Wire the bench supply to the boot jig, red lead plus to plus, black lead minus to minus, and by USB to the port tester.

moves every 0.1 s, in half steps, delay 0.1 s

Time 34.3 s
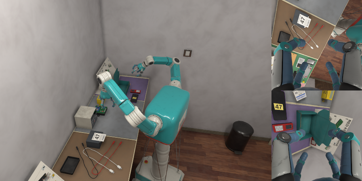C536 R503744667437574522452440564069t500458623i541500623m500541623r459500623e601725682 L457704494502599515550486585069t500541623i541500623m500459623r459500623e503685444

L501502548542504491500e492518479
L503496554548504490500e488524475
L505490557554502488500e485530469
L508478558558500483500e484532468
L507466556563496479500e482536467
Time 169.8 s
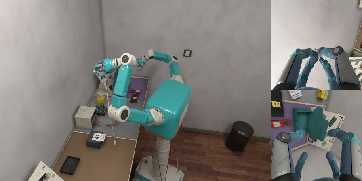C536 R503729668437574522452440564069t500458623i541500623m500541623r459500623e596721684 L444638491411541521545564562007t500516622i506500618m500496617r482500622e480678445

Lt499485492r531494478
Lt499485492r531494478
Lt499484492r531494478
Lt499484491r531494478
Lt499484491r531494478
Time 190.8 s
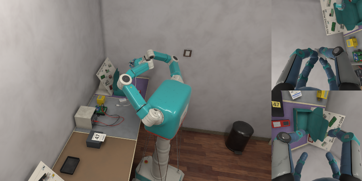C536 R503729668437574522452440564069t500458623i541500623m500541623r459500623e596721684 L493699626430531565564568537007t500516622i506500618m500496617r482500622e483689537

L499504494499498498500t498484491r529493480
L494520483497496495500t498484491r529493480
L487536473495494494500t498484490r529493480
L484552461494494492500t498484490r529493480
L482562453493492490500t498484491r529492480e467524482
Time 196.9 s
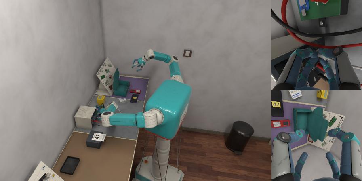C536 R503729668437574522452440564069t500458623i541500623m500541623r459500623e596721684 L418813577429569514566556550005t500515621i506500618m500496617r482500622e453747502

hold
hold
Lt500480488i480500485m500518486r532500479
L497498499499500503500t500480487m500519485r533500478
L496498500i479500484
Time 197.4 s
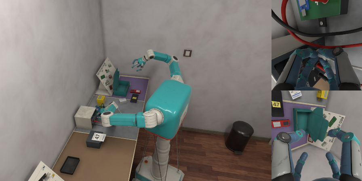C536 R503729668437574522452440564069t500458623i541500623m500541623r459500623e596721684 L418812577429569514566557550005t500514621i506500618m500496617r481500623e453747502

L493498499496500502500t500480487
L491498500
hold
L488496499
L487496500498500501500
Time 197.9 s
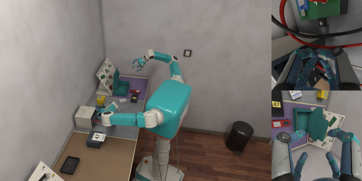C536 R504729668437574522452440564069t500458623i541500623m500541623r459500623e596721684 L418813577429569513566558549005t500514621i506500618m500496617r481500623e454747503

L485496501
L484496499
L482498500
L479498499
L479498499
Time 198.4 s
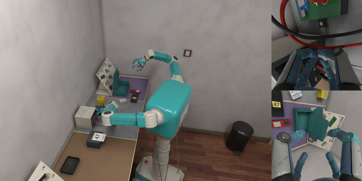C536 R504729667436574522452440564069t500458623i541500623m500541623r459500623e596721684 L418813578430570513566558548004t500514621i506500618m500496617r481500623e454747503

L477498498500498504500
L475498499
L498500501500500500500
hold
L496502500
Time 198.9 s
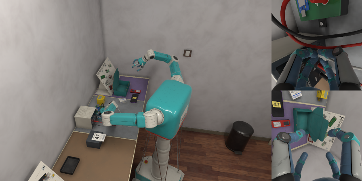C536 R504729667437574522452440564069t500458623i541500623m500541623r459500623e596721684 L418812578430570512566558548004t500513621i506500618m500496617r481500623e454747504

hold
hold
hold
hold
hold
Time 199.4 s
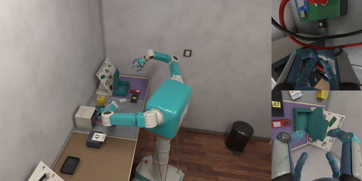C536 R503729668437574522452440564069t500458623i541500623m500541623r459500623e596721684 L418813578430570513566557548004t500513621i506500618m500496617r481500623e454748504

L497498499
L499498498
hold
hold
hold
L502498499
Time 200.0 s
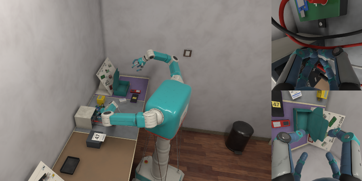C536 R503729668437574522452440564069t500458623i541500623m500541623r459500623e596721684 L418813578430570513566558548004t500513621i506500618m500496617r481500623e454748503

L505498497501500502500
L509500496
L511498495500500504500
L510496493501500506500
L505498493501500506500
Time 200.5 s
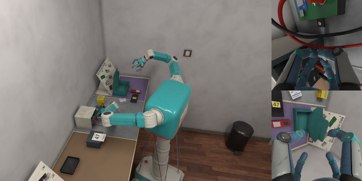C536 R503729668437574522452440564069t500458623i541500623m500541623r459500623e596721684 L419813577428569513565559548004t500513621i506500618m500496617r481500623e454748503

L499498494
L497498499
L496496500
L496496502
L494496501
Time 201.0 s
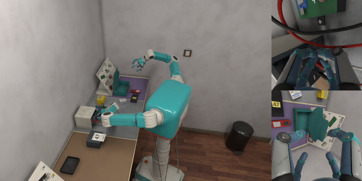C536 R503729668437574522452440564069t500458623i541500623m500541623r459500623e596721684 L419813576427567513563560548004t500513621i506500618m500496617r481500623e454748502

L494496501
L496498500
L493496499
L489496501
L487496500
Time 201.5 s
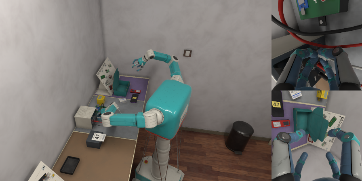C536 R503729668437574522452440564069t500458623i541500623m500541623r459500623e596721684 L418813577427567513564560548004t500513621i506500618m500496617r481500623e454749503

L501498497
hold
hold
hold
hold
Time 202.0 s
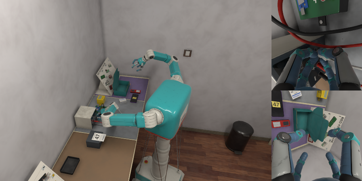C536 R503729668437574522452440564069t500458623i541500623m500541623r459500623e596721684 L418813576427567513564560548004t500513621i506500618m500496617r481500623e454749502

hold
hold
L497496499
L496496500498500501500
L494496501
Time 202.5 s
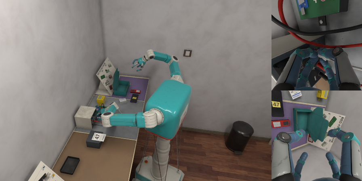C536 R503729668437574522452440564069t500458623i541500623m500541623r459500623e596721684 L418813576427567513564560548004t500513621i506500618m500496617r481500623e454749503

L491498500
L489498501498500501500
L489496501
L487496500499500503500
L485496501
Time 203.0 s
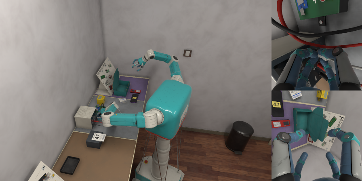C536 R504729667437574522452440564069t500458623i541500623m500541623r459500623e596721684 L418813577427567512564561547003t500513620i506500618m500496617r480500623e454749503

L482496500499500503500
hold
L480498501
L478498500
L478498500
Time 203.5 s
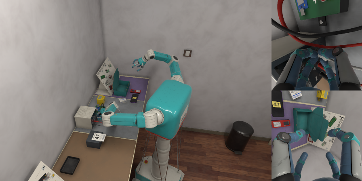C536 R504729667436574522452440564069t500458623i541500623m500541623r459500623e596721684 L417813577427568512564561547003t500513620i506500618m500496617r480500623e454749504

L482500500499500503500
L484500499
L481500498
L481500498
L479500499
